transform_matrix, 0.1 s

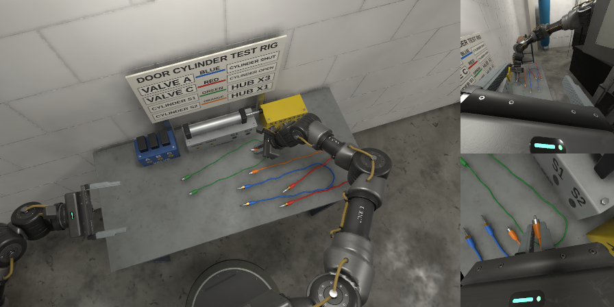R 579 -389 927, 27 44 -86, 85 -53 0, 13. L 489 94 1282, -27 -96 -10, -91 28 -30, 110. Base. Camera 231 -115 2052, 32 -14 -94, -44 -90 -1
right matrix: 0.450 0.851 0.271 0.579 0.728 -0.525 0.440 -0.389 0.517 -0.001 -0.856 0.927; gripper: 0.013
left matrix: -0.319 -0.910 -0.266 0.489 -0.013 0.285 -0.958 0.094 0.948 -0.302 -0.103 1.282; gripper: 0.110
base: 0.000 0.000 0.000

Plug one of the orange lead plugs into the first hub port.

right matrix: 0.567 0.747 0.348 0.577 0.638 -0.665 0.387 -0.403 0.521 0.003 -0.854 0.930; gripper: 0.000
left matrix: -0.320 -0.909 -0.266 0.488 -0.013 0.285 -0.958 0.094 0.947 -0.303 -0.103 1.282
